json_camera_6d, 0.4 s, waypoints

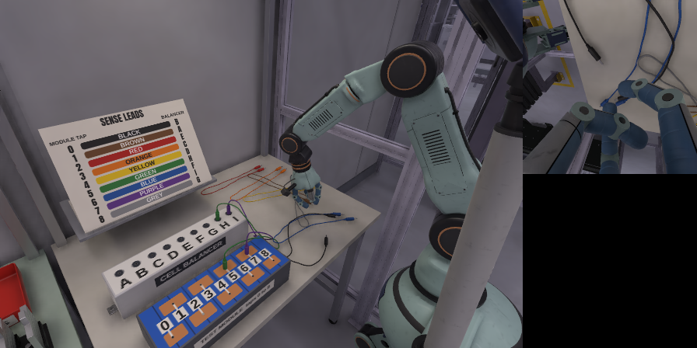R 170 103 953, 29 82 49, -19 -46 87, 28, tips 0 29 102, 16 10 146, -16 9 147. Base. Camera 742, 3 -84 -54
{"arm": {"position": [0.170, 0.103, 0.953], "rotation": [-0.938, 0.345, -0.024, -0.190, -0.457, 0.869], "gripper": 0.028, "thumb": [0.000, 0.029, 0.102], "index": [0.016, 0.010, 0.146], "middle": [-0.016, 0.009, 0.147]}, "base": [0.000, 0.000, 0.000]}

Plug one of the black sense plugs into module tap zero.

{"arm": {"position": [0.188, 0.100, 0.997], "rotation": [-0.712, 0.617, -0.335, -0.520, -0.143, 0.842], "gripper": 0.027, "thumb": [0.000, 0.029, 0.101], "index": [0.017, 0.009, 0.146], "middle": [-0.016, 0.009, 0.146]}, "base": [0.000, 0.000, 0.000]}
